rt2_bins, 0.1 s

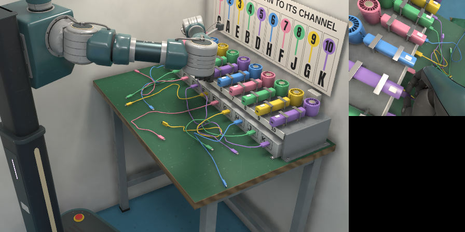R 566 -242 114, 37 36 -86, -33 -81 -48, 0, tips 15 35 107, 18 56 108, 7 45 63, -10 43 56, -22 41 51. Base. Camera -626 -1095 892, 64 54 -55, 65 -76 0

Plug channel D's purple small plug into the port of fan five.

0 126 129 128 128 128 128 255 127 124 130 128 133 130 128 128 128 128 128 128 128 128 128 128 128 128
